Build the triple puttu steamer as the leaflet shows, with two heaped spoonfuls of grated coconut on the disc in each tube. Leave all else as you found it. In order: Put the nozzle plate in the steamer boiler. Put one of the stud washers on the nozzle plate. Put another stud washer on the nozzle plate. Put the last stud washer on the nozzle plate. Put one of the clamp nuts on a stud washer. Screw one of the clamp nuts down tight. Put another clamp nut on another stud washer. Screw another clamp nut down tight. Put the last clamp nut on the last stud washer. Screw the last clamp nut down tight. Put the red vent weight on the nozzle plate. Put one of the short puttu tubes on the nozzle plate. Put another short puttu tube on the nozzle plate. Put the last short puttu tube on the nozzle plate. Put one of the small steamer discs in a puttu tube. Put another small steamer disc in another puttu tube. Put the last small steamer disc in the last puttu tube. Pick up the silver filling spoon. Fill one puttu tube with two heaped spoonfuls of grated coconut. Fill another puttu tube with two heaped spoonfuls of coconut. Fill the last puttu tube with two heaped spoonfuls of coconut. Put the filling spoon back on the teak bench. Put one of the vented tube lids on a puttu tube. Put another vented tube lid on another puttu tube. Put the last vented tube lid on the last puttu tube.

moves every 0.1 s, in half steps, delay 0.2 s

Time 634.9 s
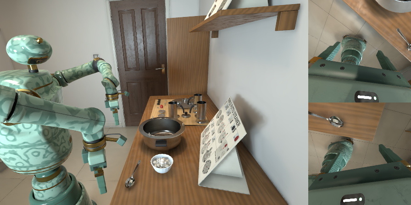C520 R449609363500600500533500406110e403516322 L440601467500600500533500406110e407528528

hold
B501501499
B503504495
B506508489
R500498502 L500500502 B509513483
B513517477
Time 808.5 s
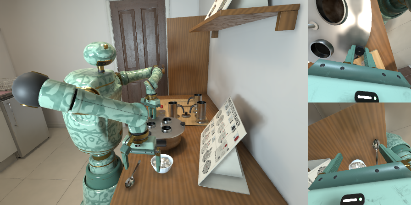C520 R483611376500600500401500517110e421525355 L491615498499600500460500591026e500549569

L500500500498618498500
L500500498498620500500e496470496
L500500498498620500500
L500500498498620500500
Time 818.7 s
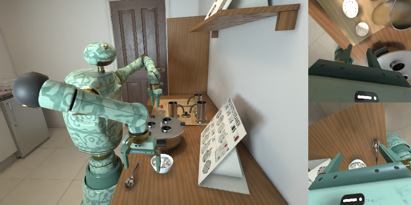C520 R483611376500600500402500517110e421525355 L497608540500600499583499444044e470535605

L519526636502390502500e406584567
L518526632504392502500
L519530634504390500500
L520536632504392500500
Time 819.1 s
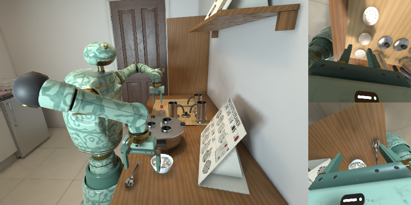C520 R482611376500600500402500517110e421525355 L501613568499600498598501520044e451552619

L518542630502392500500
L518550622502394500500
L516554608504404500500
L512552579504430500500
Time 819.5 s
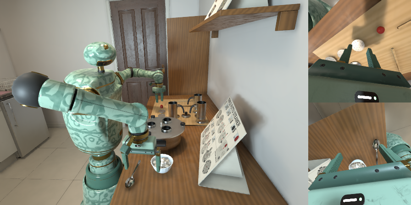C520 R483611376500600500402500517110e421525355 L504620591500600498563502578044e439560623

L508546551502458500500
L504528524502480500500
hold
hold
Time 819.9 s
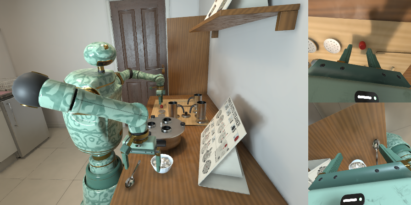C520 R483611376500600500401500517110e421525355 L507631606499600499521501598044e438561623

hold
L498500500
hold
hold
hold
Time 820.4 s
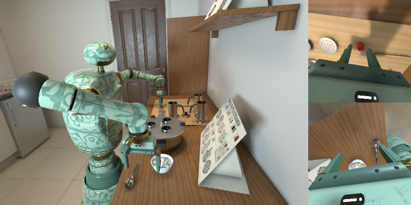C520 R483611376500600500401500517110e421525355 L506631606500600500521501598044e438561623

L504514502
L506530502
L504532502
L502524502
L500516500
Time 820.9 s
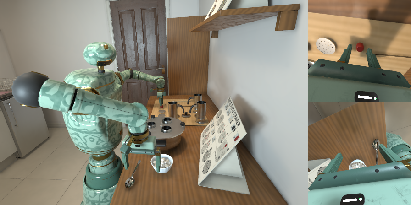C520 R483611376500600500402500517110e421525355 L507636607499600500521500598044e440560622

L500508500
hold
hold
L498500500500500498460
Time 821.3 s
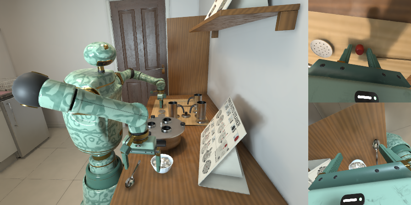C520 R483611376500600500401500517110e421525355 L507639607499600500521500598044e441560622

L498500500500500498460
L500498500500500500460
L500498500500500500490
L500498500500500500490
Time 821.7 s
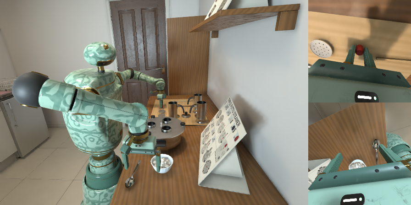C520 R483611376500600500402500517110e421525355 L507639607500600500521500598025e441561622

L500500500500500500490
hold
hold
L498498500
hold
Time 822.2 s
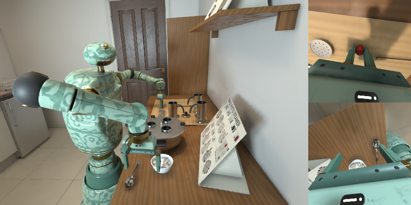C520 R483611376500600500401500517110e421525355 L508639607500600500521500598025e441561622

hold
hold
L500484500
L500464496
L499438482
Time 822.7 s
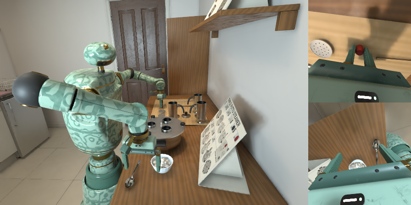C520 R483611376500600500402500517110e421525355 L507637607500600500521500598025e440561622

L499416464
L497410434
L495412405
L495428385
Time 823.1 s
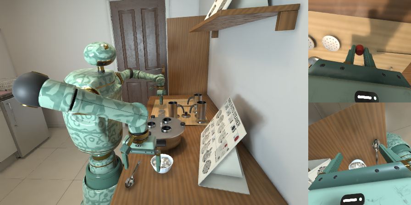C520 R483611376500600500402500517110e421525355 L508624601501600500521500598025e440559623

L496442375
L496454369
L497462365
L497470365e592458457
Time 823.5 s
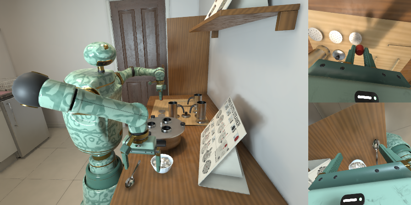C520 R483611376500600500402500517110e421525355 L507610577500600500521500598025e451553619

L495474363e595458443
L495478361e600462430
L495484359
L495486359
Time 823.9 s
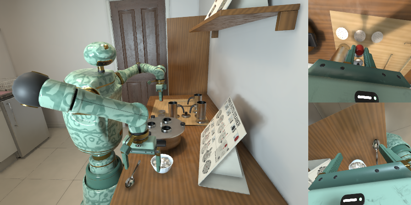C520 R482611376500600500402500517110e421525355 L507603545500600501521499598025e471545607

L495488361
L495492361498500502500
L495494359
L495496359
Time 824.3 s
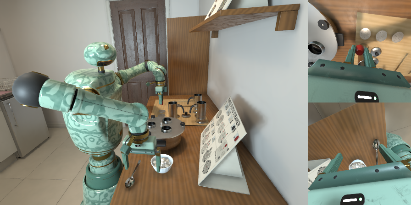C520 R483611376500600500401500517110e421525355 L506600516500600501521499598025e490541586

L495498359
L495502363
L494504371
L496506397
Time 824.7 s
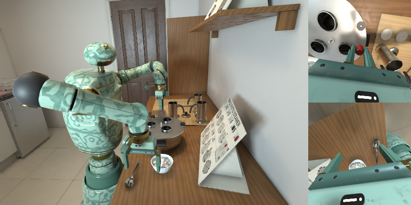C520 R483611376500600500402500517110e421525355 L506600487499600501521499598025e501541558

L498508428
L499506464
hold
L498500498
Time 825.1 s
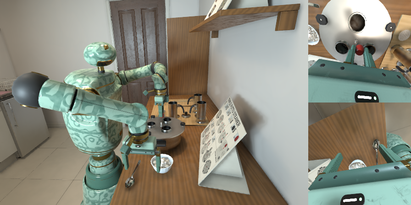C520 R483611376500600500401500517110e421525355 L505601471500600500521500598025e502542542

hold
hold
hold
hold
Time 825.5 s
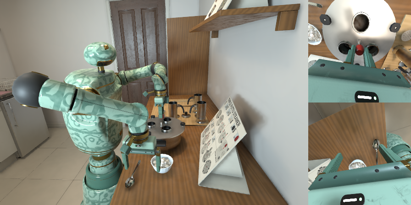C520 R483611376500600500402500517110e421525355 L505601470500600500521500598025e502542542

L500508500
L500518500
L498520500
L498518500
L494518500
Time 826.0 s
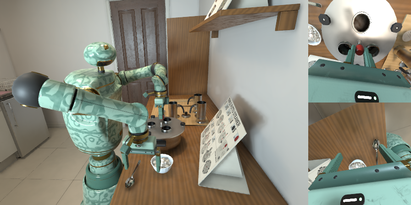C520 R483611376500600500402500517110e421525355 L505604470500600500521500598025e502544542

L492516499
L494514500
L498510500
L500506500
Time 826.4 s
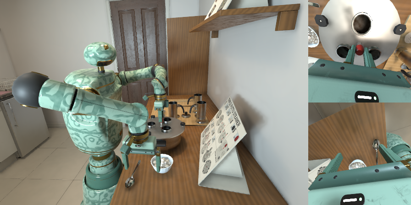C520 R483611376500600500402500517110e421525355 L504608470500600500521500598025e503546542

hold
hold
hold
L500512500
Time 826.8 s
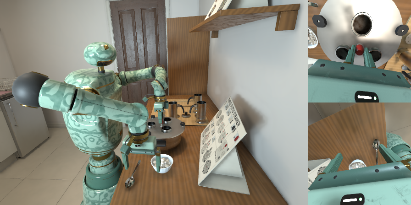C520 R483611376500600500402500517110e421525355 L504609470500600500521500598025e503547542

L500522500500500500510
L500518500500500500509
hold
L498500502
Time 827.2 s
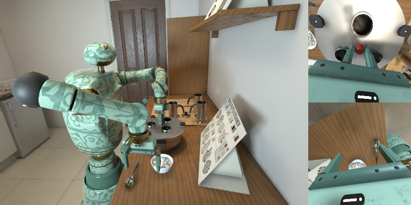C520 R483611376500600500402500517110e421525355 L505612470500600500521500598034e503549541

hold
hold
hold
L500474500
L504450504
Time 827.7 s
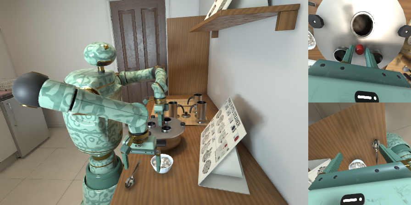C520 R483611376500600500402500517110e421525355 L505612470500600500521500598034e503549542

L524446520498492496500
L551456540498484494540
L577468560499478492540
L591478571499476490536
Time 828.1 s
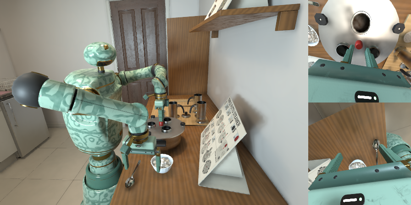C520 R482611376500600500402500517110e421525355 L510602474502600499516500599048e502543546

L598484578499474490500
L598488578501474490500
L600490578501474488500
L598492576503474488500
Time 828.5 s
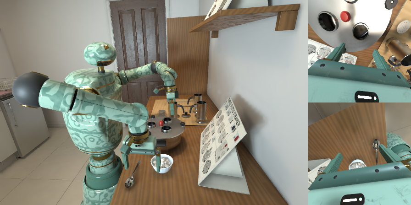C520 R483611376500600500402500517110e421525355 L528599488508600499499501600084e501541558

L598496578503474488500
L598498578503474488500
L598500578503476490500
L598500578503476490500
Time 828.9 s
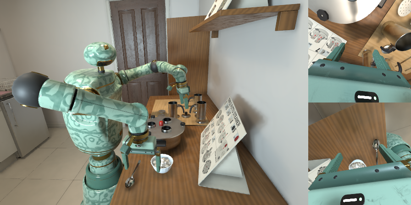C520 R483611376500600500402500517110e421525355 L549598505516599503480500598084e500541563

L594504576503474488500
L585504569505476488500
L566506553505484492500
L545508534502492496500
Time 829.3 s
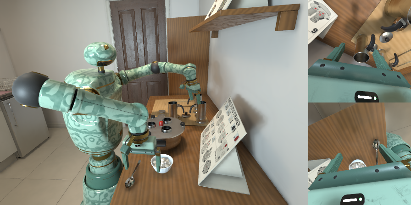C520 R483611376500600500401500517110e421525355 L569598522521597508462501593084e501544561

L523504516
L506500504500500498500
hold
L500500498
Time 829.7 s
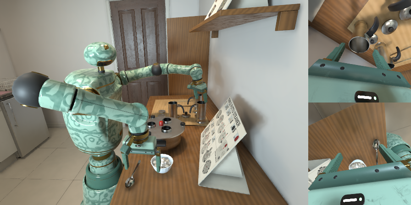C520 R483611376500600500401500517110e421525355 L577599529523597511457500590084e502546558

L500500498
hold
hold
hold
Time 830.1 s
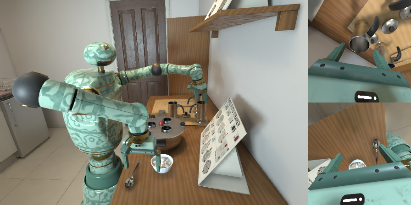C520 R483611376500600500402500517110e421525355 L577599528523597511457500590084e502546558

L500518498
L500536498
L500540498
L500532500
L500520500
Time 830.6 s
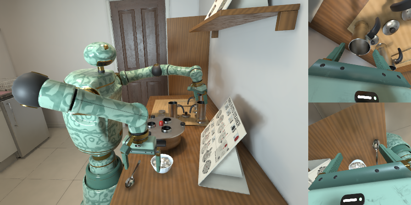C520 R483611376500600500402500517110e421525355 L577605528523597511457500590084e502549558

L498508500
L498502500
hold
L500500500500500500460
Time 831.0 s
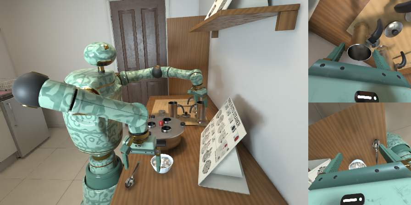C520 R483611376500600500402500517110e421525355 L577608528523597511457500590084e502550558

L500498500500500500460
L498498500500500500460
L498498500500500500490
L498498500500500500490
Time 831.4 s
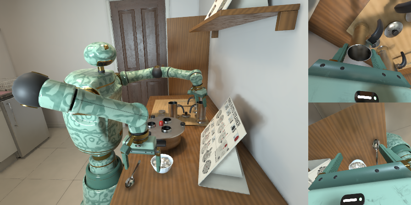C520 R483611376500600500402500517110e421525355 L578608528523597511457500590067e502550558

L498498500500500500490
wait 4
L500482502
L496464500500496500500
L483444485500480500500
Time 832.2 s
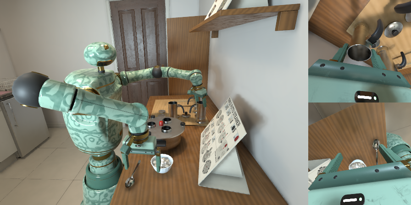C520 R483611376500600500402500517110e421525355 L578607528523597511457500590067e502550558

L468430467500462500500
L448426448500444500500
L433428434502432500500
L424436424502428502500
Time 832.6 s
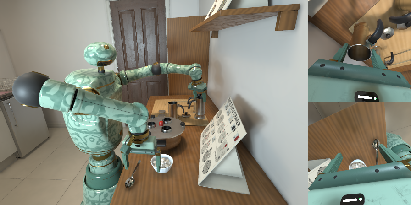C520 R483611376500600500402500517110e421525355 L570592520519597517431501572067e501541555

L420442417500426502500
L418448417500426500500
L414452415500426500500
L413456413500428502500
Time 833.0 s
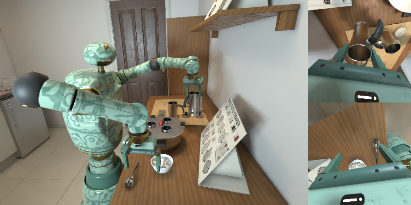C520 R483611376500600500402500517110e421525355 L555582505509597524406501533067e499532542

L413460411500428502500
L413464409500426502500
L413470409500428502500
L411474407500428500500
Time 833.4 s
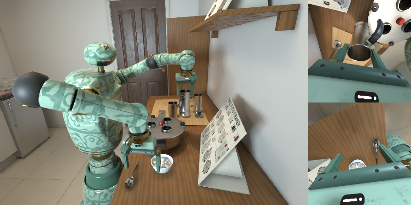C520 R483611376500600500402500517110e421525355 L535573483493597525404500473067e495528528

L413480407500428500500
L417492411500430502500
L422506418500434502500
L445520439498454500500
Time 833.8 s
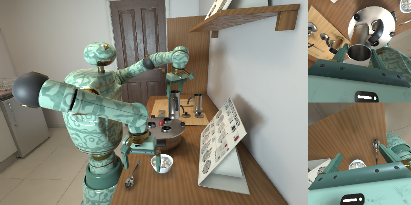C520 R482611376500600500402500517110e421525355 L517570464481597518430500429067e491529516

L467526463498476500500
L487518485498490502500
hold
L498500500
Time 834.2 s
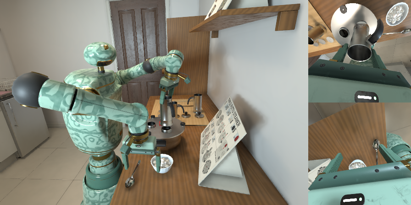C520 R483611376500600500401500517110e421525355 L511574457478597514443500418067e492533513

hold
hold
L500498502
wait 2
L498518502
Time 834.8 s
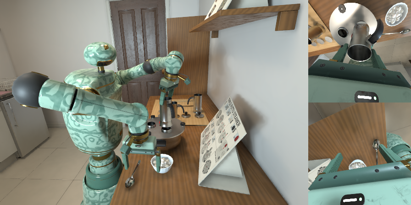C520 R483611376500600500402500517110e421525355 L511574457478597514443499418067e492534513

L498538502
L500544502
L500538502
L498522500
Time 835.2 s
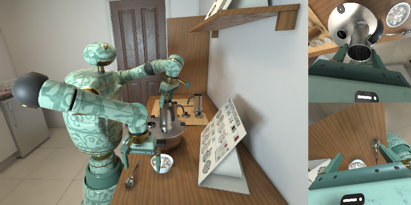C520 R483611376500600500402500517110e421525355 L511581457478597514443499418067e494538514

hold
hold
hold
L500500502500500500513
hold
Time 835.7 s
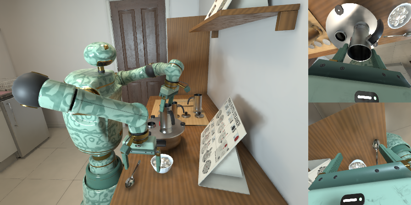C520 R483611376500600500402500517110e421525355 L511584457478597514443499418067e495540515

hold
hold
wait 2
L498468500
L500440506500504498505
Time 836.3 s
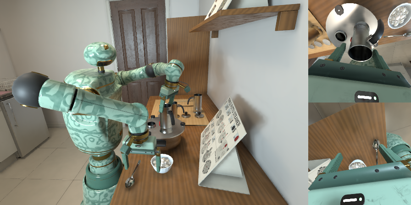C520 R483611376500600500402500517110e421525355 L511584457478597514443499418080e495540515

L507440539498526496500
L516458578494552494500e516464578
L525478612493570493500e527478616
L530496631490580495500e523486640
